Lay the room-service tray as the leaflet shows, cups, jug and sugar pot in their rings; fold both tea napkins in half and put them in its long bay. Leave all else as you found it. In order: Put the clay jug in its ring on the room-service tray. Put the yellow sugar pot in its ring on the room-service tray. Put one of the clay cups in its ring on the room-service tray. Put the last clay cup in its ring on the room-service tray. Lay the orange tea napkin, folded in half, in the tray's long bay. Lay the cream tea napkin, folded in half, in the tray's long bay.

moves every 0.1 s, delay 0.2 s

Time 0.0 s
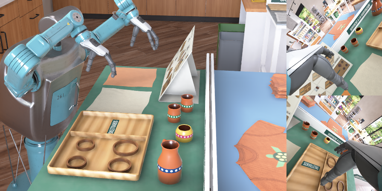C526 R458654623500600500591500459096t515488623i521606624m504606625e398625572 L500654700500600500409500541096t515512623i521394624m504394625e479636777

hold
B500497501
B500490504
B500480508
B500470513
B500460516
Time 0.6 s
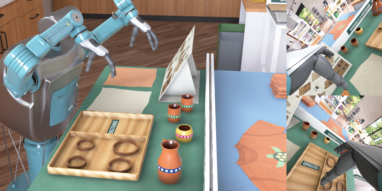C526 R457654621500600500592500460096t515488623i521606624m504606625e398625569 L499654699500600500408500540096t515512623i521394624m504394625e476636775

B501452519
B501446522
B501440525
B501436527
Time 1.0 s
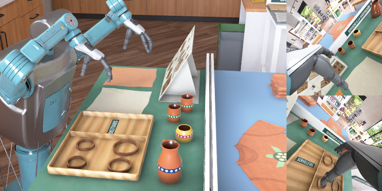C526 R453654605500600500594500466096t515488623i521606624m504606625e398625552 L489654685500600500406500534096t515512623i521394624m504394625e464636762

B501434528
B501433528
B501433527
B501436526
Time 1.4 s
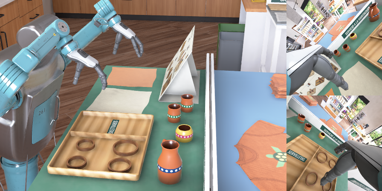C526 R450654588500600500596500474096t515488623i521606624m504606625e399625529 L480654671500600500404500526096t515512623i521394624m504394625e447636744

B501439525
B501444524
B501451521
B501459517
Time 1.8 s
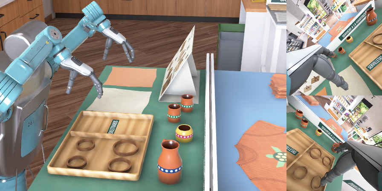C526 R448654568500600500598500482096t515488623i521606624m504606625e401625507 L470654653500600500402500518096t515512623i521394624m504394625e433636725

B500467514
B500476510
B500486506
hold
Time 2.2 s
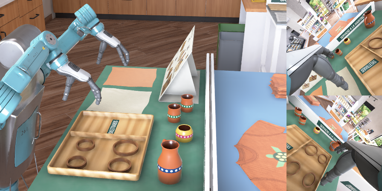C526 R448654559500600500599500486096t515488623i521606624m504606625e404625494 L467654645500600500401500514096t515512623i521394624m504394625e426636714

hold
hold
hold
hold
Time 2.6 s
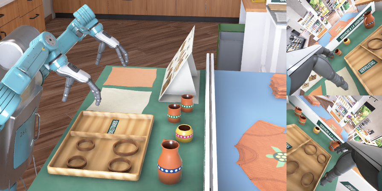C526 R448654559500600500599500486096t515488623i521606624m504606625e404625494 L467654645500600500401500514096t515512623i521394624m504394625e425636713

hold
R506502499t500501500i500499500m500499500
R513504496t500506501i500494501m500493500
R525508493t500509501i500492501m500488500
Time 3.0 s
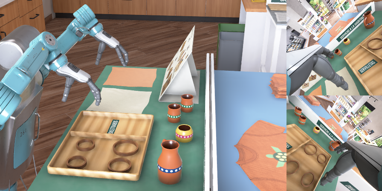C526 R449655559500600500599500486096t515488623i521605624m504606625e404625494 L467654645500600500401500514096t515512623i521394624m504394625e425636713

R535511490t500508501i500493501m500489500
R544513488t500506500i500495500m500495500
R548514487t500504500i500495500m500497500e514513502
R550515486t500509501i500495501m500497500e514512504
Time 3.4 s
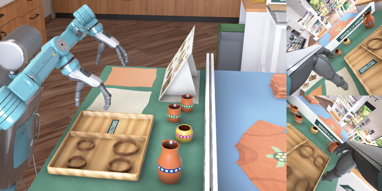C526 R462659555499600500599501486082t515498624i521596626m504594625e409630493 L467654645500600500401500514096t515512623i521394624m504394625e425636713

R550515486t500501500i500499500m500499500e515512506
R550515486e516512508
R550514487
R549514487
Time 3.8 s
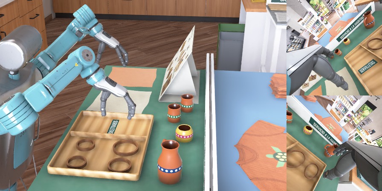C526 R486666548499600500599501486076t515501624i521593626m504593625e416635496 L467654645500600500401500514096t515512623i521394624m504394625e425636713

R550515487
R550515486
R549514486
R546513488e519509527
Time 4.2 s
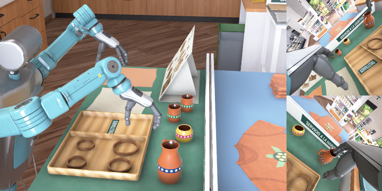C526 R505671543499600500599501486077t515501624i521593626m504593625e424641503 L467654645500600500401500514096t515512623i521394624m504394625e425636713

R541512490
R530508493
R518504496
R509501498
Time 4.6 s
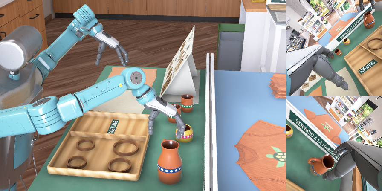C526 R522677538499600500599501486077t515501624i521593626m504593625e432645515 L467654645500600500401500514096t515512623i521394624m504394625e425636713

hold
hold
hold
hold
R501506501
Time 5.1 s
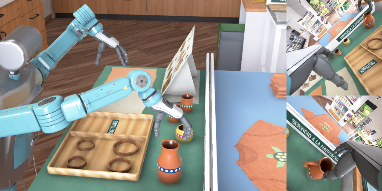C526 R524677538500600500599500486077t515501624i521593626m504593625e433646517 L467654645500600500401500514096t515512623i521394624m504394625e425636713

R501514501t500503500i500498500m500497500
R501524500t500505500i500496500m500495500
R501529500t500505500i500496500m500495500
R500526500t500505500i500496500m500495500
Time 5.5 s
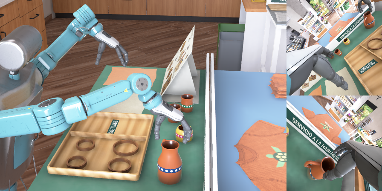C526 R524682538500600500599500486072t515503624i521591626m504590625e433648515 L467654645500600500401500514096t515512623i521394624m504394625e425636713

R500518500t500505500i500496500m500495500
R500509500t500505500i500496500m500495500
Rt500505500i500495500m500495500
Rt500504500i500496500m500495500
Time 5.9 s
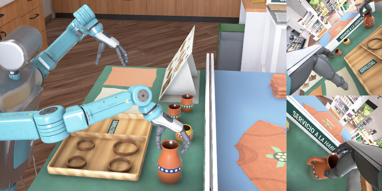C526 R524690538500600500599500486059t515510624i521585625m504583625e433652513 L467654645500600500401500514096t515512623i521394624m504394625e425636713

Rt500499500i500495500m500495500
Rt500499500i500495500m500495500
Ri500495500m500495500
Ri500495500m500495500
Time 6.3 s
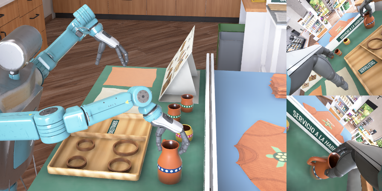C526 R524690538500600500599500486053t515510624i521579626m504577625e433652513 L467654645500600500401500514096t515512623i521394624m504394625e425636713

Ri500495500m500499500
Ri500495500
Ri500495500
Rt500507500i500496499m500497499
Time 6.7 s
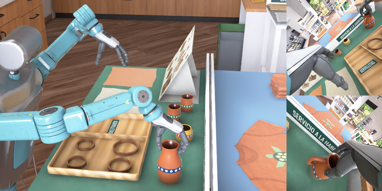C526 R524690538500600500599500486050t515509624i521574626m504576626e433652513 L467654645500600500401500514096t515512623i521394624m504394625e425636713

Rt501521498i500488497m500493498
Rt502533494i499481495m500489497
Rt503535492i499479494m500488497
Rt503536491i499477493m500486496
hold
R500499500t502535491
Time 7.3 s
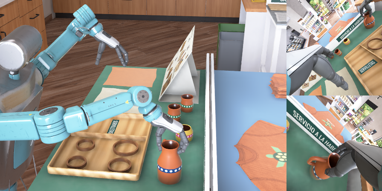C526 R524690538500600500599500486045t515513624i521573625m504574625e433652513 L467654645500600500401500514096t515512623i521394624m504394625e425636713

R500494500
R498488502500499500500
R492480509500494500500
R485476516500488500500e493487493
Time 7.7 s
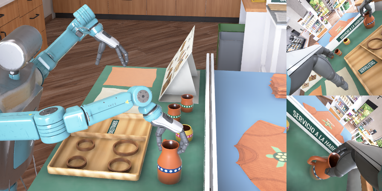C526 R524689538500600500599500486045t516513624i521573625m503574625e433652513 L467654645500600500401500514096t515512623i521394624m504394625e425636713

R481478521500484500500e491488490
R478483523500483500500e492491489
R477488524500482500500
R477490524500482500500
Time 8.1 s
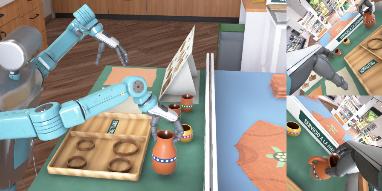C526 R518681545500600499600500504045t516514624i521572625m503575625e430647509 L467654645500600500401500514096t515512623i521394624m504394625e425636713

R478490524501481501500
R478490524501481501500
R477491524500482501500
R477491524500482500500
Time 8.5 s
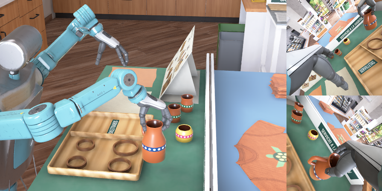C526 R507676557500600500594500534045t516514624i521572625m503575625e428647506 L467654645500600500401500514096t515512623i521394624m504394625e425636713

R477491525500482500500
R478491524500482500500
R478491524500482501500e500497503
R477493524500482501500t501534492m502485496e501497504
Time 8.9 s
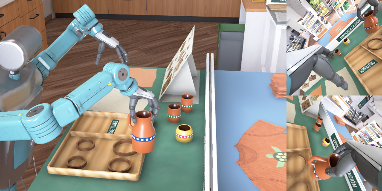C526 R497673567501600499582500558045t516514624i521572625m503575625e428647505 L467654645500600500401500514096t515512623i521394624m504394625e425636713

R477496525501482500500e503501504
R478503524501482500500e504506503
R482514519500485501500e504511501
R486523514500489501500e503514498
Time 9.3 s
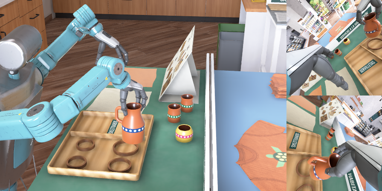C526 R487672577500600500563500577045t515514624i521572625m504575626e429647506 L467654645500600500401500514096t515512623i521394624m504394625e425636713

R492523508500494500500e502512497
R498516503e500507497
R500508500
hold
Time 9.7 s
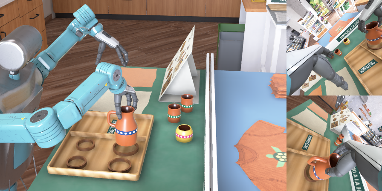C526 R484681581500600500555500584045t515514624i521572625m504575626e430652505 L467654645500600500401500514096t515512623i521394624m504394625e425636713

R500500500
hold
hold
hold
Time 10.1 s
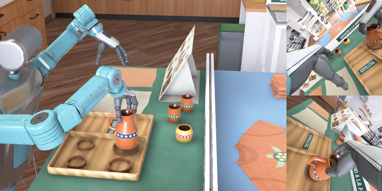C526 R484682581500600500555500584045t515514624i521572625m504575626e430653505 L467654645500600500401500514096t515512623i521394624m504394625e425636713

R499501501
R498503501
R498506502
R498508503
R498509502
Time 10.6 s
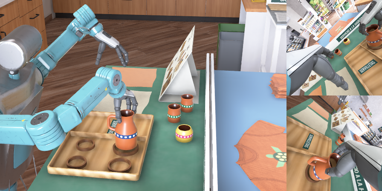C526 R483684582500600500555500584045t515514624i521572625m504575626e430653505 L467654645500600500401500514096t515512623i521394624m504394625e425636713

R499509500
R500507500
R500506500t502526495i499483496m500489497
Rt500509499i500494499m500496499
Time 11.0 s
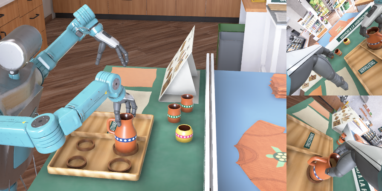C526 R483688582500600500555500583045t515514624i521572625m504575626e430655504 L467654645500600500401500514096t515512623i521394624m504394625e425636713

Rt500499500i500501500m500501500
Rt500499500i500501500m500501500
Rt500499500i500502500m500502500
Rt500499500i500503500m500503500
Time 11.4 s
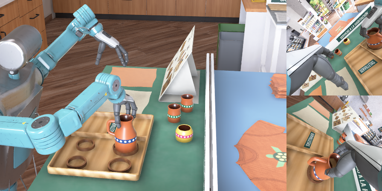C526 R483688582500600500555500584049t515510624i522573625m504576626e430656504 L467654645500600500401500514096t515512623i521394624m504394625e425636713

Rt500497500i500507500m500506500
Rt500493500i500512500m500510500
Rt500491500i499514500m500512500
Rt500495500
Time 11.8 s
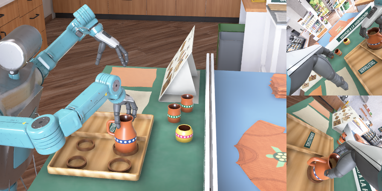C526 R483688582500600500555500583060t515507624i522581625m504582626e430656504 L467654645500600500401500514096t515512623i521394624m504394625e425636713

Rt500499500m500504499
Ri500501500
Rt500501500
Rt500501500
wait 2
R500494500 L505503497499499500500t500496501i500505501m500505500
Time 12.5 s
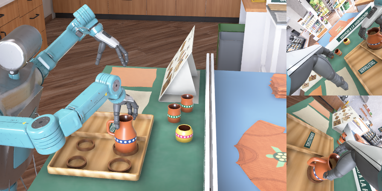C526 R483688582500600500555500584073t515503624i521590625m504590625e430656504 L467654645500600500401500514096t515512623i521394624m504394625e425636713

R499485498 L512507494498497500500
R497474491 L522513488497494499500t500496501i500505501m500505500
R493467481 L531518483496492499500t500495501m500501500
R487470466500501500500e483488478 L538522478495490499500t500488502i500507501m500503500
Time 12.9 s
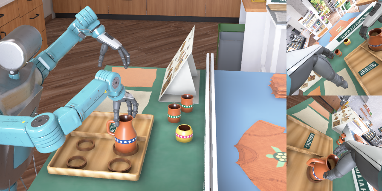C526 R482682581500600500555500584073t515503624i521590625m504590625e429653504 L472657642500600497400501510094t515508624i521400625m504399625e428637711

R483477455e476491469 L541525477495489499500t500497501i500501500m500501500
R481486449500502501500 L542526476494488498500t500492501i500505501m500504500
R480491448 L542525476494488498500t500505499i500497499m500501500e521505476
R480495448500501501500 L542526477494489498500e520506475
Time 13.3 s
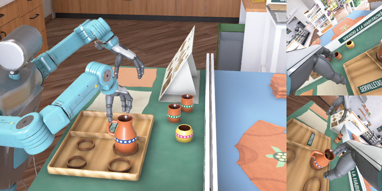C526 R475672561500600500557500582073t515503624i521590625m504590625e420650492 L491668631503599489400502492081t515499626i521405626m504402625e437639702

R480496448500501500500 L542525477494489498500m500499500e520508473
R481497448500502500500 L543526476494488498500t500502499
R481496447 L543525476494488498500
R480496447499501501500 L542525476494489498500
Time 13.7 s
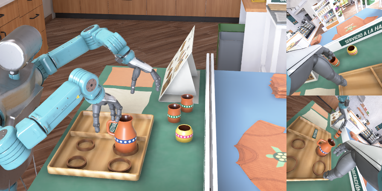C526 R467670541501600501558499581073t515503624i521590625m504590625e406654479 L507678622506598482403502477089t515505625i521401625m504401625e446642690

R480496448499501501500e466505482 L543525476494489497500
R480496448500502501500e467503485 L543525476494488497500
R481496448 L542525477494488498500
R482496450499501500500 L539524478495489498500
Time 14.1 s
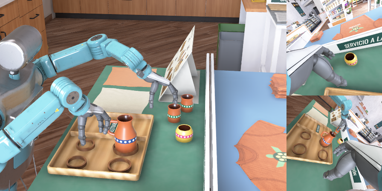C526 R459669519500600500560500580073t515503624i521590625m504590625e392657471 L525688612512596476408502461089t515505624i521401625m504401625e454649674

R484496456499501500500 L536521480495490498500
R487497468 L526515485496493498500
R492499480 L516509491498496499500
R497499491 L508503496499498499500
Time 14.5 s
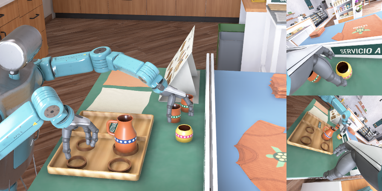C526 R452667500500600500561500579073t515503624i521590625m504590625e383659468 L540697603517594471414500449089t515505624i521401625m504401625e457657655

R499500497500501501500 L503501498
R500500500 L501500500
hold
hold
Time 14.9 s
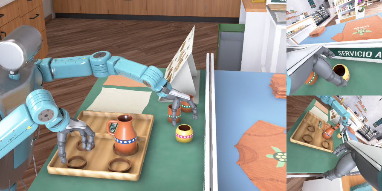C526 R451667498499600500562500579073t515503624i521590625m504590625e382659467 L542698602518594471415500447089t515505624i521401625m504401625e456658652

L500507500
L501514500t500497500i500504500m500503500
L501524500t500494500i500506500m500505500e501508501
L500530500i500506500m500505500
L500527500t500495500i500506500m500505500
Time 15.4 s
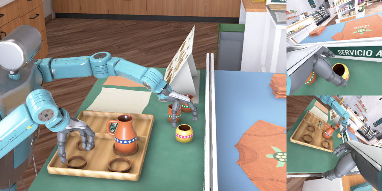C526 R451667498499600500562500579073t515503624i521590625m504590625e382659467 L542702602518594471415500447085t515503624i521404625m504403625e457660652

L500518500t500495500i500506500m500505500
L500509500t500495500i500506500m500505500
Lt500495500i500506500m500505500
Lt500495500i500506500m500505500
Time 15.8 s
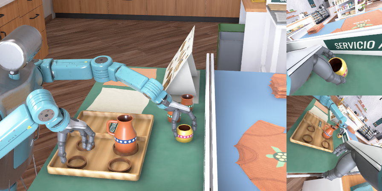C526 R451667498499600500562500579073t515503624i521590625m504590625e382659467 L542712602518594471415500447070t516496624i521413625m504410625e457664652

Lt499500500i500501500m500505500
Lm500505500
Lt500494500i500504500m500501500
Lt501483500i500510500m500503500
Lt501474498i500515499m500506499
Lt501474498i499516499m500507499
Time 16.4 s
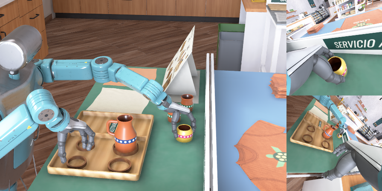C526 R451667498499600500562500579073t515503624i521590625m504590625e382659467 L542712602518594471415500447064t515494624i521416625m504415625e457664652

Lt502474497i499517498m500509498
L500499500t502475497
L500494500
L500487499m500508499
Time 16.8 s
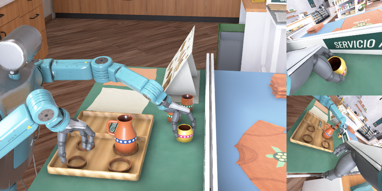C526 R451667498499600500562500579073t515503624i521590625m504590625e382659467 L542712602518594471415500447062t515492625i521416625m504415625e457664652

L498474498
L495463496500501500500
L487458490500502500500
L479459483500503500500e496474501
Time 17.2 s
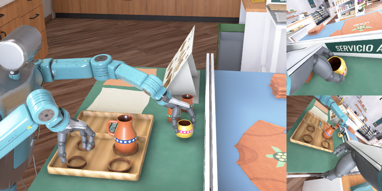C526 R451667498499600500562500579073t515503624i521590625m504590625e382659467 L541702601518594471415500448062t515492625i521416625m504415625e457660652

L472465477500504500500
L467471473500505500500
L464478471500506500500
L463482469500507500500
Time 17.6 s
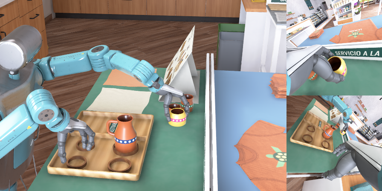C526 R451667498499600500562500579073t515503624i521590625m504590625e382659467 L530687592517594470412500453062t515492625i521416625m504415625e455650653

L462484468500507501500e495487493
L461485468500506501500e494485489
L461485468500506500500e494487488
L462486469500506500500e494488485
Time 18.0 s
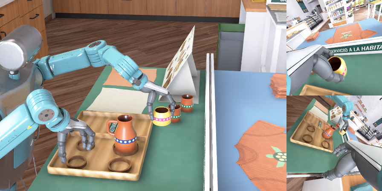C526 R451667498499600500562500579073t515503624i521590625m504590625e382659468 L514680579514594468408500461062t515492625i521416625m504415625e453644651

L462486468500506501500e492488484
L461487468500507501500
L461491468500507500500
L462499468500506500500
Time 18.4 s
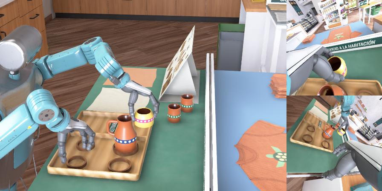C526 R451667498499600500562500579073t515503624i521590625m504590625e382659468 L497674565511594467405500470062t515492625i521416625m504415625e450639644

L465514471500506500500
L470528476500505500500e499508486
L481541484500503501500e502513491
L490547491500502501500e507524493
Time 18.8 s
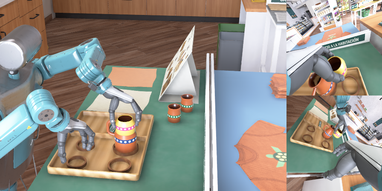C526 R451667498499600500562500579073t515503624i521590625m504590625e382659467 L481682552508594467402501478062t515492625i521416625m504415625e448640637

L495546496e510532497
L498542499e510535499
L501531500e507528500
L501518501e504518501
